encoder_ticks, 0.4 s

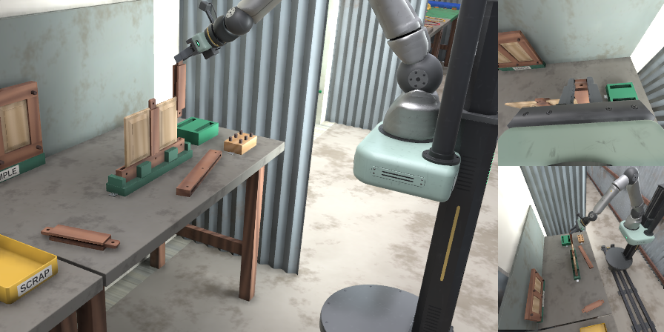R joints -7 28 8 107 -125 17 -49, 704 109 325, 82 -1 -57, -1 -100 0, 23. Torso joints 478. Base. Camera -182 1504 690, 39 -83 -39, -89 -44 6
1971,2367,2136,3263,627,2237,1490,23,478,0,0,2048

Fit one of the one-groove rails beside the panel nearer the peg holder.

2039,2454,2224,3283,472,2336,1612,0,479,0,0,2048
